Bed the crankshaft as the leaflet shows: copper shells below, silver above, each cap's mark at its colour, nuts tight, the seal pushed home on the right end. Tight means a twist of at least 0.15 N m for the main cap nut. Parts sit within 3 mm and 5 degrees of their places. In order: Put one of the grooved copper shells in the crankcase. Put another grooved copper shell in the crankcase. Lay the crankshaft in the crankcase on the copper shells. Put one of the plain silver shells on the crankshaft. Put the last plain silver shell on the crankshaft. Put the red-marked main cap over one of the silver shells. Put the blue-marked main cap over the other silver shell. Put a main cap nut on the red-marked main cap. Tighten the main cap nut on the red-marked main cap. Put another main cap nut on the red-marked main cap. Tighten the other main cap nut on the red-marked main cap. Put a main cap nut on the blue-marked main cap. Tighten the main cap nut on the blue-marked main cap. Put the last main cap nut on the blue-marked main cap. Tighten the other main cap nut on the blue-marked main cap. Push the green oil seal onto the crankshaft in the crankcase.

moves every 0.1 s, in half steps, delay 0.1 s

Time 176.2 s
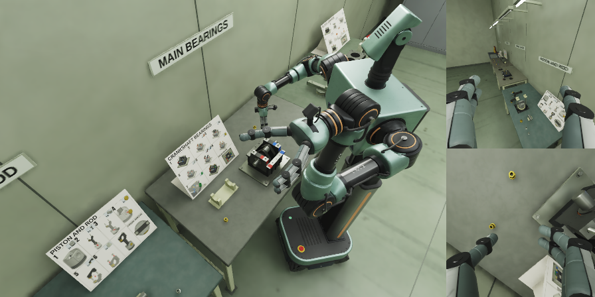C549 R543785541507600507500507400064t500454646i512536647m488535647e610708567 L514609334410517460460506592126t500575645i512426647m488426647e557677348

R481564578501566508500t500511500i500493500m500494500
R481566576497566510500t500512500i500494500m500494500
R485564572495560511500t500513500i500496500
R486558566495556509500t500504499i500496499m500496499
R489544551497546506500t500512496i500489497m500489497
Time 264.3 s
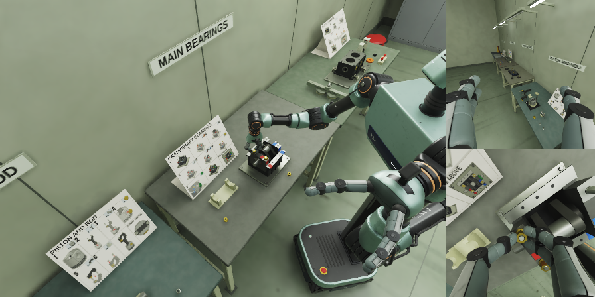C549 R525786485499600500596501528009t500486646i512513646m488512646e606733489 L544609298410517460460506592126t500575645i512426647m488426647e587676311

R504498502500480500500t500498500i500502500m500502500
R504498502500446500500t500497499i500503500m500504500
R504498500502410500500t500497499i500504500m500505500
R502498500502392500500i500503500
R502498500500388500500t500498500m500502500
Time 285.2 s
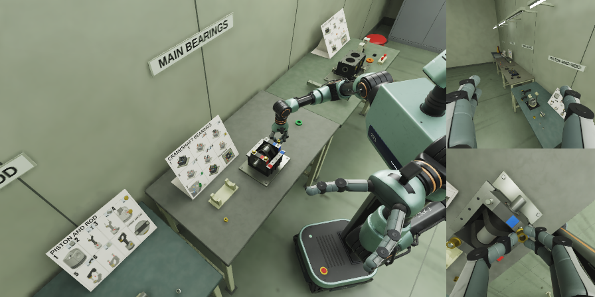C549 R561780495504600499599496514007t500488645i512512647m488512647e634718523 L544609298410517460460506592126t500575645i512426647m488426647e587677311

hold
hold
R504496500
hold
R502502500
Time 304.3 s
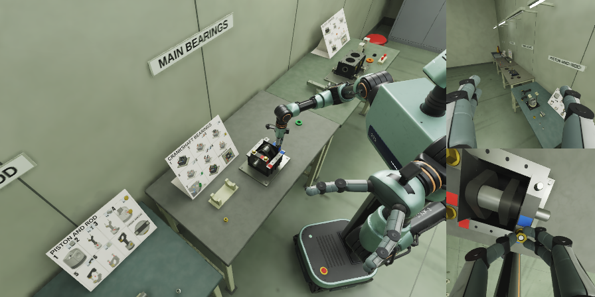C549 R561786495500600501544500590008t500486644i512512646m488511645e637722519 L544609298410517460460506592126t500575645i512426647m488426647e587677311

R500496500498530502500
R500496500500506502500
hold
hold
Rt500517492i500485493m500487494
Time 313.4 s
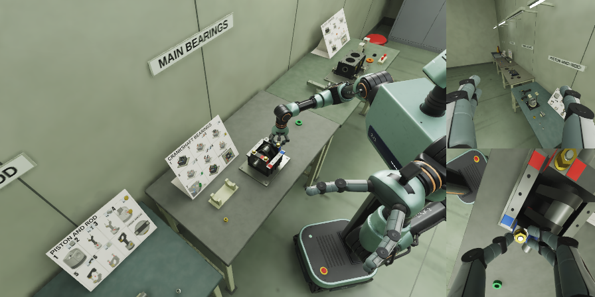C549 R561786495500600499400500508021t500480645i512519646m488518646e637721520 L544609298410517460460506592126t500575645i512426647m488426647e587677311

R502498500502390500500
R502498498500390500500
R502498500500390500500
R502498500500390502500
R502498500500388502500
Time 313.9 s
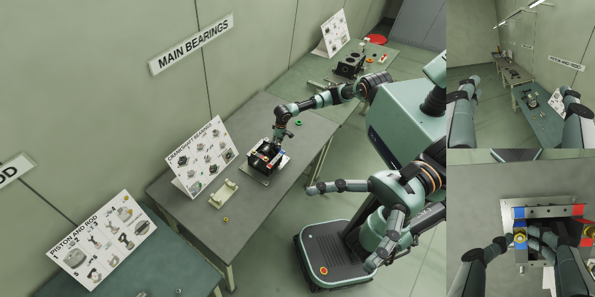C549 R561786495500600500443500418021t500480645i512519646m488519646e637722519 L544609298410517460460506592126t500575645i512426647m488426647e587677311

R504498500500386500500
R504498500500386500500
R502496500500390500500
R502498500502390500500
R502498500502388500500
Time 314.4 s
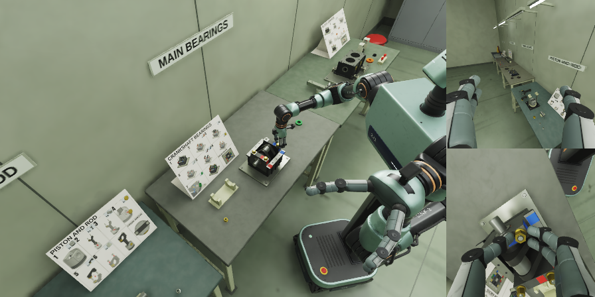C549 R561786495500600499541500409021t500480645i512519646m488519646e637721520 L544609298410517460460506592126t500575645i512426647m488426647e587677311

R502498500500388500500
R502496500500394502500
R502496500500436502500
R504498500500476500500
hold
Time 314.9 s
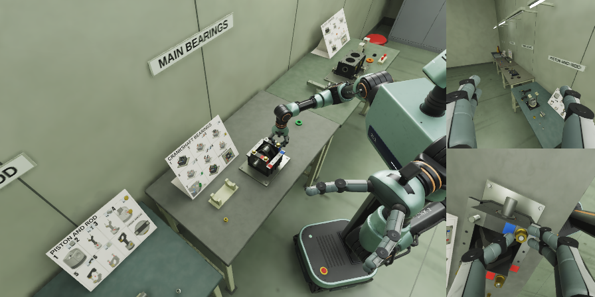C549 R561786495499600500597501476021t500480645i512519646m488519646e637721520 L544609298410517460460506592126t500575645i512426647m488426647e587677311

hold
R502498500500504500500t500504500i500497500m500497500
R502498500500508500500i500496500m500496500
R502498498500512502500t500504500i500496500m500496500
R502498498500516502500t500504500i500496500m500496500
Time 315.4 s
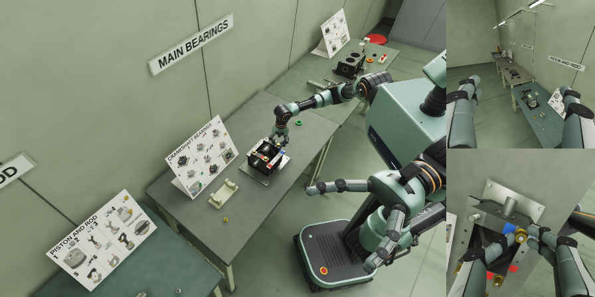C549 R561786495500600500597500475017t500483645i512517646m488517646e637721520 L544609298410517460460506592126t500575645i512426647m488426647e587677311

R504498500500538500500i500496500m500496500
R504498500500564500500t500506498i500496499m500496499
R502498500500588500500t500514493i500491496m500491496
R504498500500602500500t500520490i500487494m500487494
R504498500498612500500t500518491i500488495m500489495
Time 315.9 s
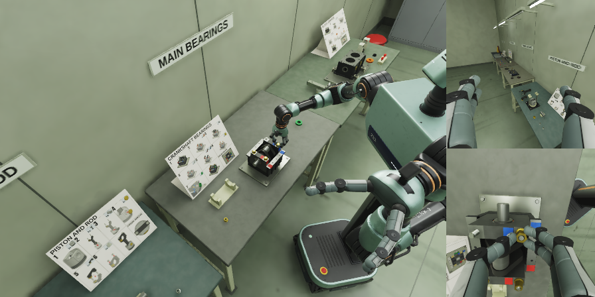C549 R561786495499600500576501435009t500486645i512513646m488512646e637722520 L544609298410517460460506592126t500575645i512426647m488426647e587677311

R504496500498612500500t500518492i500487495m500488495
R504496498500612500500
R504496498500612500500t500518491i500486494
R504496498500614500500
R502496496500610500500
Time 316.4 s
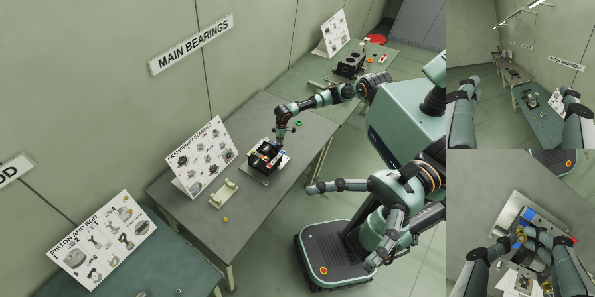C549 R561786495499600500481500402008t500487645i512513646m488511646e637721520 L544609298410517460460506592126t500575645i512426647m488426647e587677311

R502496496500612500500
R502496496500614500500t500517492i500487495
R500496496500614500500
R500496498500614500500
R500496498500612502500i500488495m500489495
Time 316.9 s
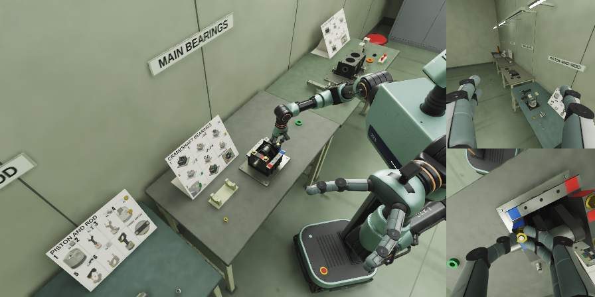C549 R561786495500600500405500467008t500487645i512513646m488511646e637722520 L544609298410517460460506592126t500575645i512426647m488426647e587677311

R500498498500612502500
R498496498498612502500
R498496498498612500500
R498498500500612500500
R498498500500608500500
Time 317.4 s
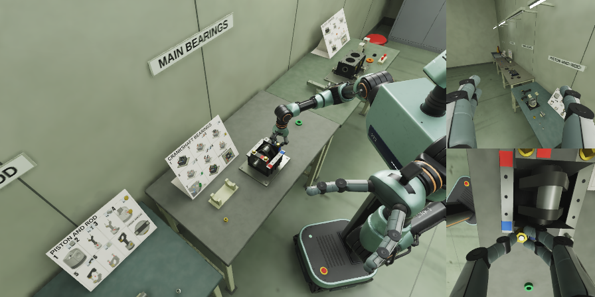C549 R562786495500600500425500566008t500487645i512513646m488511646e637722520 L544609298410517460460506592126t500575645i512426647m488426647e587677311

R498496500500586502500
R498496502500558502500
R498496502500530502500
hold
hold
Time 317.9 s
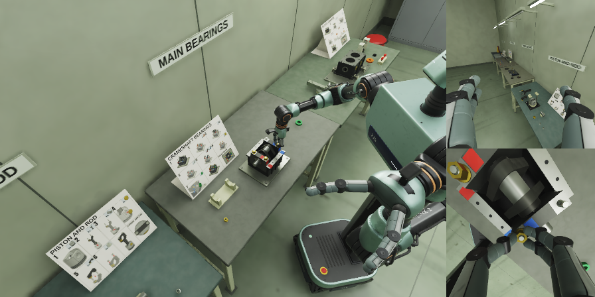C549 R561786495499600500482500598008t500487645i512513646m488512646e637722519 L544609298410517460460506592126t500575645i512426647m488426647e587677311

R502498500500500500500
hold
Rt500516493
hold
Rt500514494i500489496m500490496
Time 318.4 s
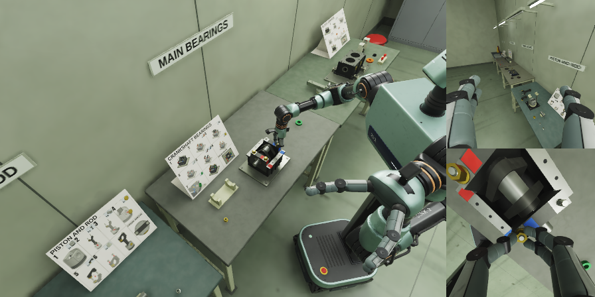C549 R561786495500600500483499599008t500487645i512513646m488512646e637722519 L544609298410517460460506592126t500575645i512426647m488426647e587677311

R500498502500498500500t500506498i500495499m500496499
R498496502498496500500t500499500i500501500m500501500
R498496502498492502500t500498500i500502500m500502500
R500498502500488502500t500497500i500503500m500504500
R500498502500478500500t500498499i500504500m500504500
R498496502500470498500
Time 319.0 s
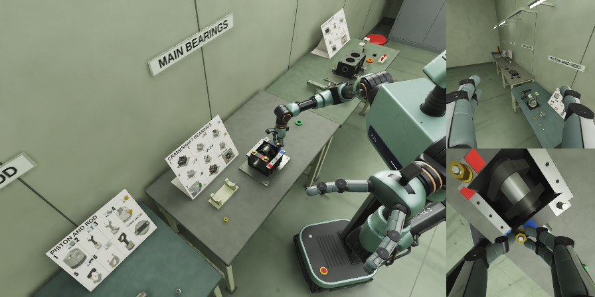C549 R561786495499600500478500598014t500483646i512515646m488513646e637722520 L544609298410517460460506592126t500575645i512426647m488426647e587677311

R500494502500478498500t500499499
R502496502500490500500
hold
R504498500
hold
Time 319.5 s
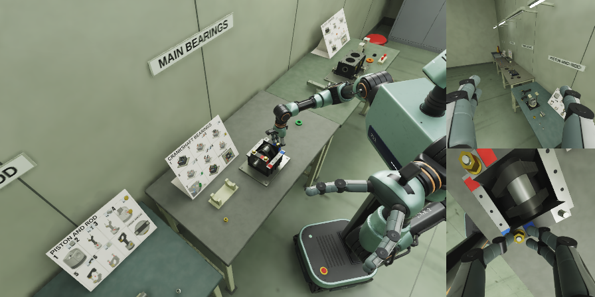C549 R560785496500600500463500593019t500480645i512518646m488516646e637721520 L544609298410517460460506592126t500575645i512426647m488426647e587677311

Rt500501500
Rt500498501i500498501m500499501
R504498498500502500500i500496500m500497501
R506500495i500495500m500496500
R506500495500502500500i500494500m500495500
Ri500495500m500495500
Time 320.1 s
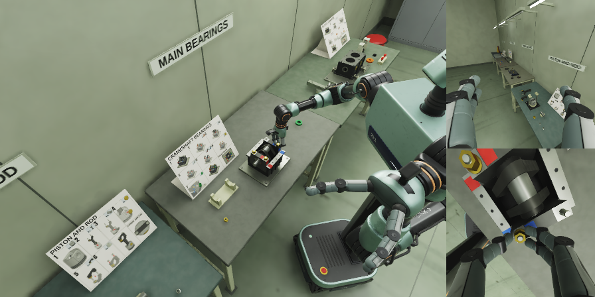C549 R561786495500600500464500593017t500479646i512514647m488513647e637722520 L544609298410517460460506592126t500575645i512426647m488426647e587677311

Ri500495500m500495500
R502498500500502500500i500494500m500500499
R502498500500504500500i500494500m500501500
R504498498500506500500t500502499i500497498m500497499
R504496498500506500500t500511496i500492495m500491497
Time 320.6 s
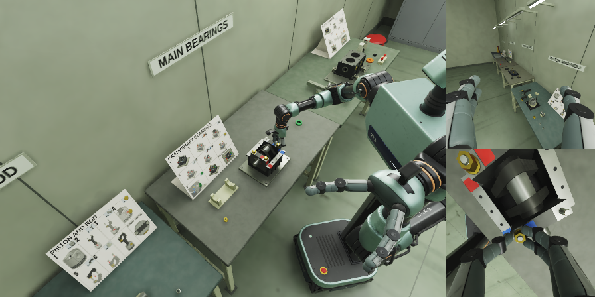C549 R561786495500600500466500594014t500479646i512509648m488511647e637722520 L544609298410517460460506592126t500575645i512426647m488426647e587677311

R504496498500508500500t500520492i500484492m500483493
R504496498500514500500t500526487i500477488m500477489
R504496498500522500500m500477488
R504496496498526500500t500525487i500477488m500477488
R504498496498526500500
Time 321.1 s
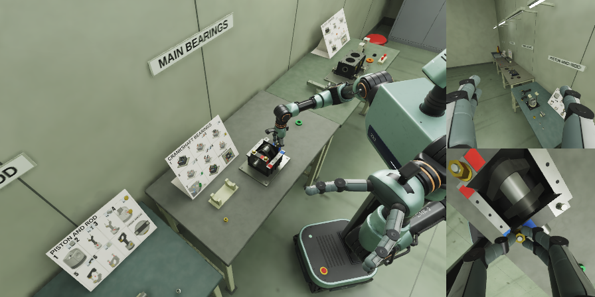C549 R561786495500600500480500598008t500484644i512509647m488510647e637722520 L544609298410517460460506592126t500575645i512426647m488426647e587677311

R504498498498526500500m500476488
R504498496498526500500
R504498496498528500500
R504498496498528500500
R504498498498526500500
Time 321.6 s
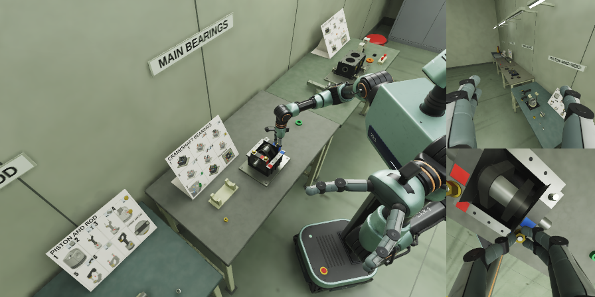C549 R561786495500600500504500600007t500485644i512509647m488510647e637722520 L544609298410517460460506592126t500575645i512426647m488426647e587677311

R504498498498526500500
R504498496498522500500
R504498496498514500500
R504498496498510500500
R504498498500500500500
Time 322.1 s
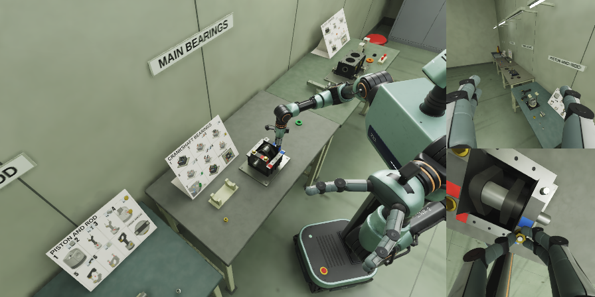C549 R561786495500600501522499598007t500485644i512509647m488510647e637722520 L544609298410517460460506592126t500575645i512426647m488426647e587677311

hold
hold
hold
hold
R502498500498504500500
R502498498498516500500
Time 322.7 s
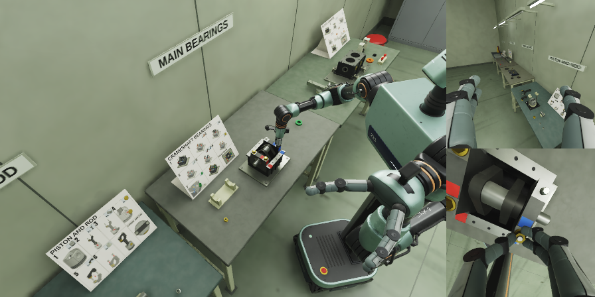C549 R561786495500600502521498598007t500485644i512508647m488510647e637722519 L544609298410517460460506592126t500575645i512426647m488426647e587677311

R502498498498528500500
R504498498498522500500
R504498498498510500500
hold
hold
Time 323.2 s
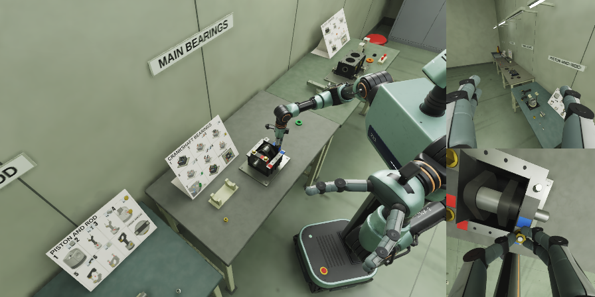C549 R561786495500600502535499594007t500484644i512508647m488510647e637722519 L544609298410517460460506592126t500575645i512426647m488426647e587677311

Rt500519491i500483491m500481491
Rt500507497i500494497m500493497
Rt500499500i500501500m500501500
Rt500498500i500502500m500502500
Rt500497500i500503500m500504500
Rt500496500i500504500m500504500
Rt500492500i500513499m500511499
R502496500t500495501i500513499m500508499
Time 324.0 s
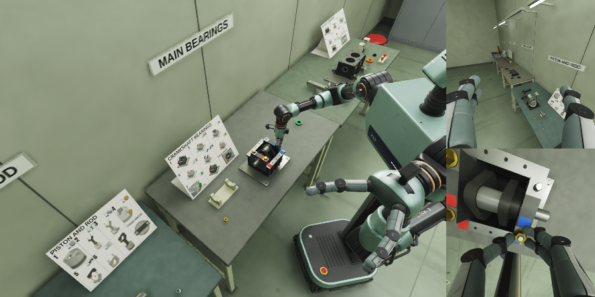C549 R561786495500600501535499594015t500481644i512512647m488514647e637722519 L544609298410517460460506592126t500575645i512426647m488426647e587677311

Rt500498501i500508499
Rt500501501i500502500m500502500
Ri500499500
hold
hold
R499478494
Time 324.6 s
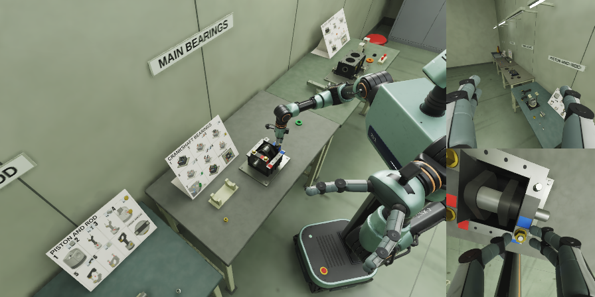C549 R561786495500600501535499594027t500477645i512522646m488521646e637722519 L544609298410517460460506592126t500575645i512426647m488426647e587677311

R494460482500494502500
R482464458500470500500
R470482437500444500500
R463492427500432500500
R462496423500426500500
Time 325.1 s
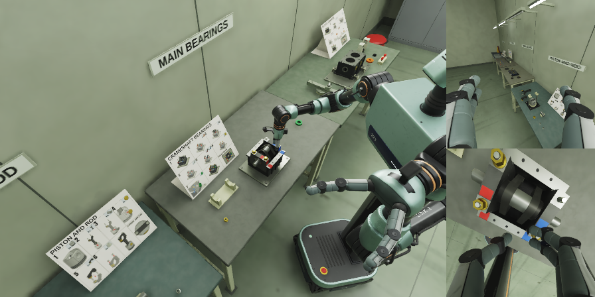C549 R556780485499600500507500600027t500477645i512522646m488522646e633728512 L544609298410517460460506592126t500575645i512426647m488426647e587677311

R465498425502426500500
R465500425502424500500
R467506427500426500500
R467516429500426500500
R468528435500424500500
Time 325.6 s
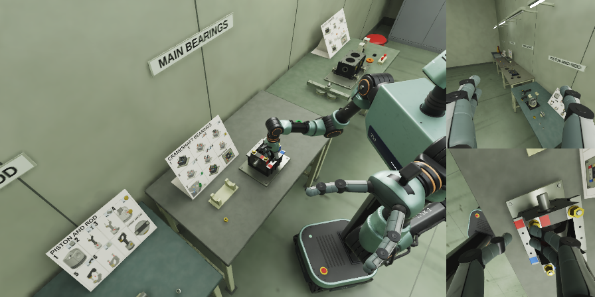C549 R545781465500600500442500581027t500477645i512522646m488522646e622742482 L544609298410517460460506592126t500575645i512426647m488426647e587676311

R470538441500426502500
R473550444500424502500
R477558452500424500500
R480564456500424500500
R480564460500426502500
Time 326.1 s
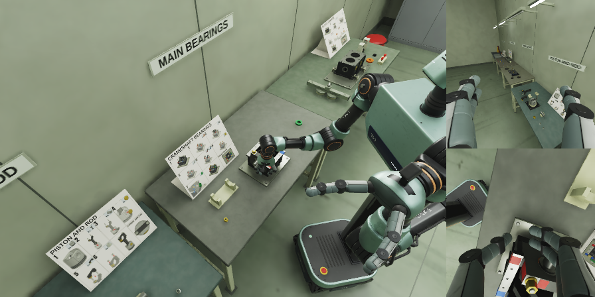C549 R537794449500600500403500524027t500477645i512522646m488522646e616743463 L544609297410517460460506592126t500575645i512426647m488426647e587676311

R482562464500430502500
R483556468500436502500
R487546473498448500500
R492532481500462500500
R497516490500480502500
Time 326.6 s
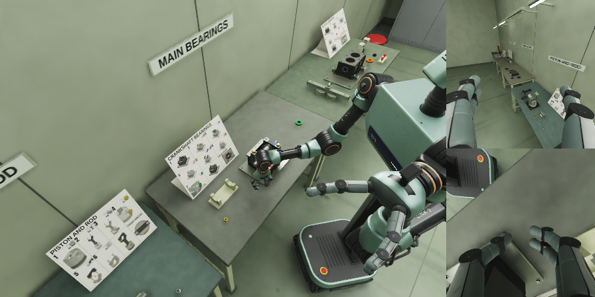C549 R532809441500600500405500467027t500477645i512522646m488522646e611740454 L544609297410517460460506592126t500575645i512426647m488426647e587676311

R502502498
hold
R502498502
hold
hold
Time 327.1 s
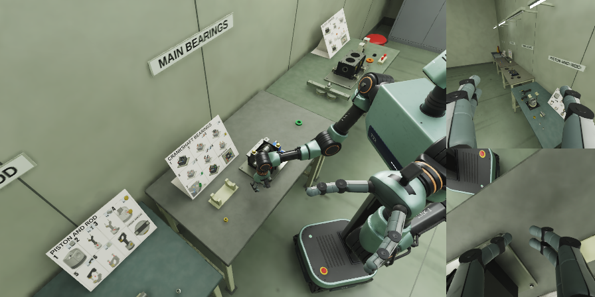C549 R532811439499600500407500463027t500477645i512522646m488522646e610740453 L544609297410517460460506592126t500575645i512426647m488426647e587676311

B506501503
B517502508
B529503514
B539505520
B546506523
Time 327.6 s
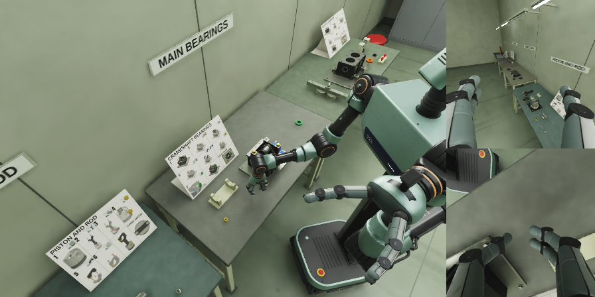C549 R524810433499600500408499460027t500477645i512522646m488522646e602740450 L541608292411516457457506590126t500575645i512426647m488426647e583677308

B551507525
B552507526
B550507526
B546506524
B539505520
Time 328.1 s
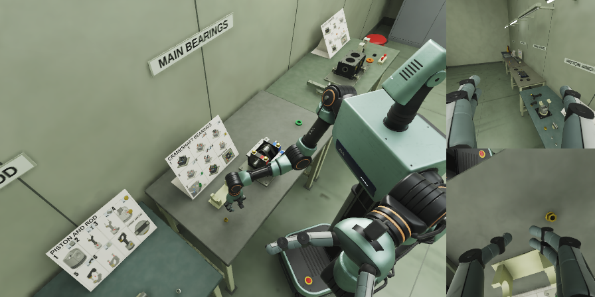C549 R494811410500600500413500451027t500477645i512522646m488522646e573740435 L523609270416517449449506586126t500575645i512426647m488426647e567677292

B531503515
B520502510
B508501504
hold
hold
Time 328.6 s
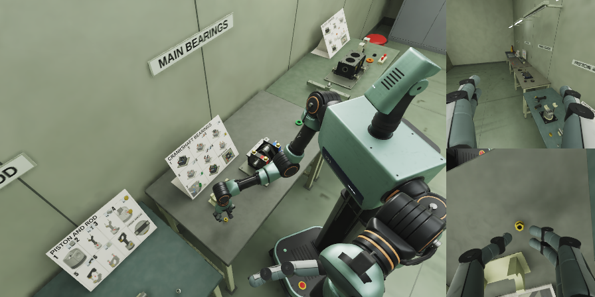C549 R482811400500600501415500448027t500477645i512522646m488522646e558740427 L518609261418517446446506584126t500575645i512426647m488426647e559676282

hold
hold
hold
hold
hold
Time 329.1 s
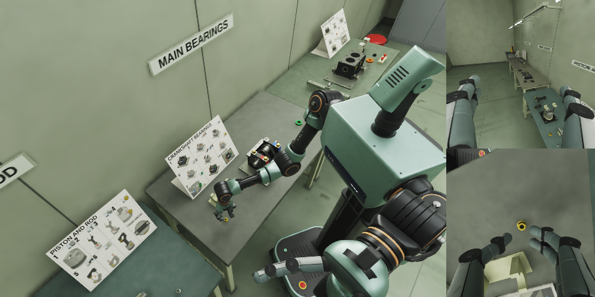C549 R483811400499600500415500448027t500477645i512522646m488522646e558740427 L519609262418517446446506584126t500575645i512426647m488426647e559677283

hold
hold
R504520504500510500500 L504498504
R502542502500518500500
R502548502500514498500 L498500500
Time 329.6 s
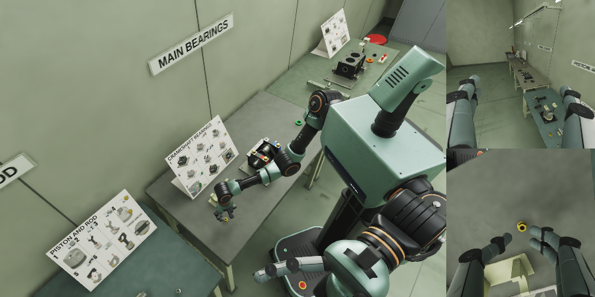C549 R484814400500600500412500452027t500477645i512522646m488522646e558740427 L519609262418516446446506584126t500575645i512426647m488426647e559677283

R500542502498506500500
R502532502
R504520502
hold
hold
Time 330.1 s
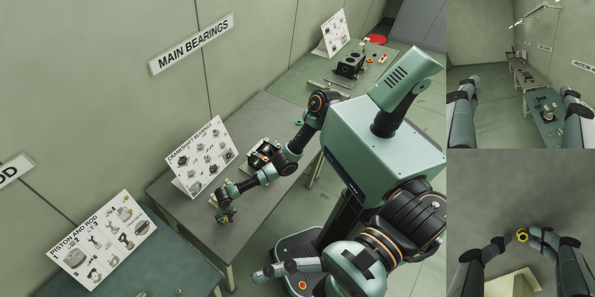C549 R484823401500600500410500456027t500477645i512522646m488522646e555738426 L519609262418517446446506584126t500575645i512426647m488426647e559677283

hold
hold
Rt500504500i500497500m500496500
Ri500496500m500495500
Rt500505500i500496500m500495500
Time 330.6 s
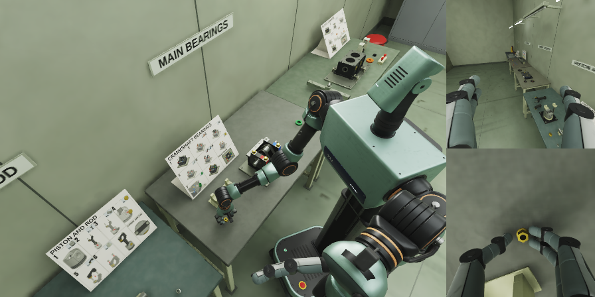C549 R483823401500600500410500456024t500479645i512521646m488520647e555738426 L519609262418517446446506584126t500575645i512426647m488426647e559677283

Rt500505500i500496500m500495500
Rt500504500i500496500m500495500
Rt500504500i500496500m500495500
Rt500504500i500496500m500495500
Rt500505500i500496500m500495500
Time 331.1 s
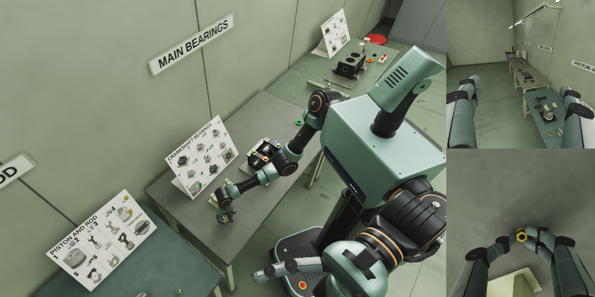C549 R483823401500600500410499456011t500485645i512515646m488513647e555738426 L519609262418517446446506584126t500575645i512426647m488426647e559677283

Rt500501500i500499500m500499500
Rt500504498i500498499m500497498
Rt500507496i500495498m500495497
Rt500508496i500494497m500494497
Rt500508497i500493498m500493498
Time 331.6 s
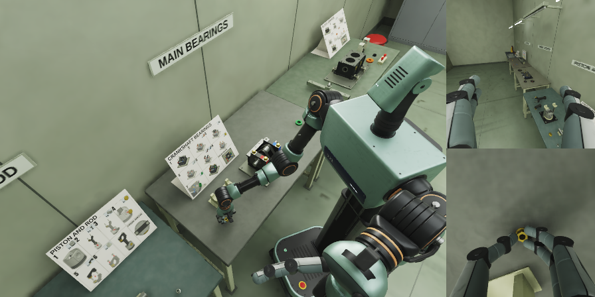C549 R484823401500600500410500456008t500488645i512514646m488511646e555738426 L519609262418517446446506584126t500575645i512426647m488426647e559677283

hold
Ri500494498
hold
hold
R502488502
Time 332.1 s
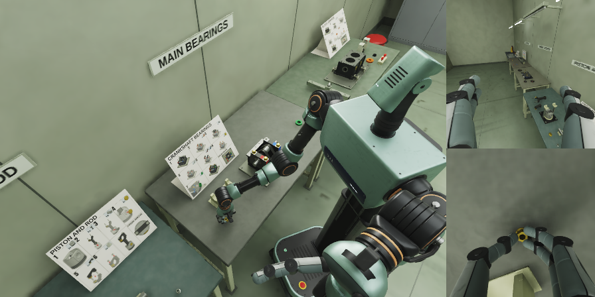C549 R483823401500600500410499456007t500488645i512513646m488511647e555738426 L519609262418517446446506584126t500575645i512426647m488426647e559677283

R500474502500498500500
R500460500500476500500
R498452500500450500500
R496452500500430498500
R496452502500414498500
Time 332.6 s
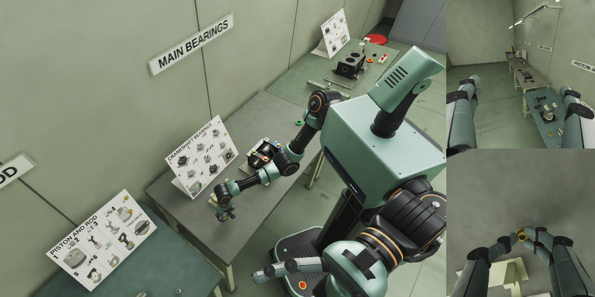C549 R483814400500600500424499435007t500488645i512513646m488511647e557739427 L519609262418517446446506584126t500575645i512426647m488426647e559677283

R496452502500408500500
R496452500500406500500
R496452500500406500500
R496452500500408500500
R496452502500406500500
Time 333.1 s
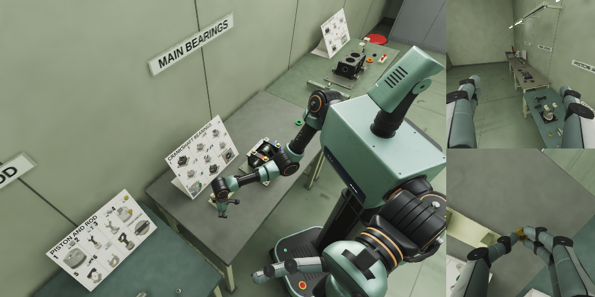C549 R481802400500600500499500400007t500488645i512513646m488511647e557739427 L519609262418517446446506584126t500575645i512426647m488426647e559677283

R494452501500406500500
R494454501500408500500
R496452500500406500500
R498454502500408500500
R496454500500408500500
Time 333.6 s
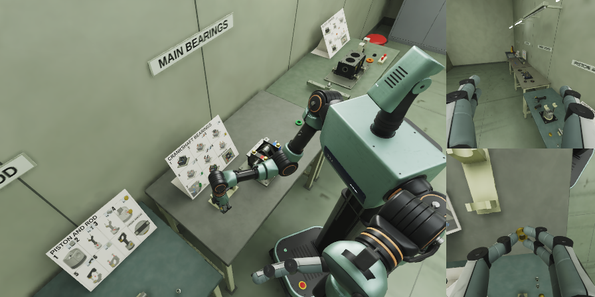C549 R480789400500600500576500435007t500488645i512513646m488511647e555739427 L519609262418517446446506584126t500575645i512426647m488426647e559677283

R496454500500412500500
R498458500500420500500
R498468502500436500500
R498478502500454500500
R500486502500474500500
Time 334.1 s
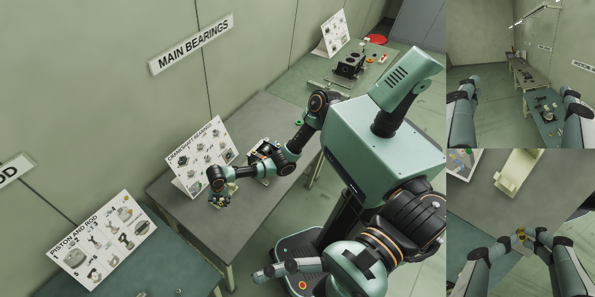C549 R478779400500600500600500501007t500488645i512513646m488511647e553737426 L519609262418517446446506584126t500575645i512426647m488426647e559677283

hold
hold
hold
B496497499
B489492497
R504496504500500500500 B482486495
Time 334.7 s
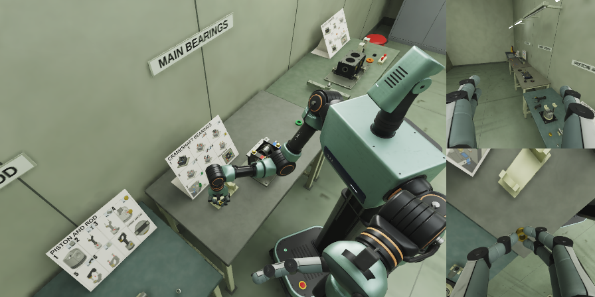C549 R479778401500600500600500508007t500488645i512513646m488511647e553737426 L519609262418517446446506584126t500575645i512426647m488426647e559677283

B474481492
B467475490
B461471489
B456467488
B451464486
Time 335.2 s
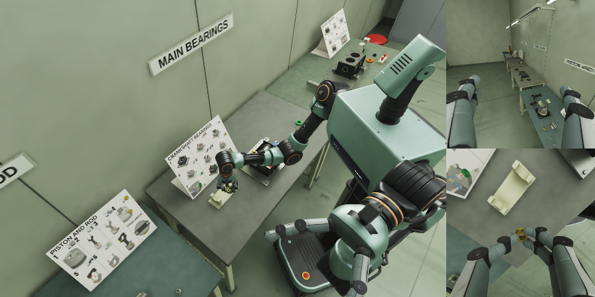C549 R490778421500600500600500505007t500488645i512513646m488511647e565737444 L526609281416517448448506585126t500575645i512426647m488426647e567676301

B449463485
B447461484
B444459484
B445460484
R502498504 B446460484
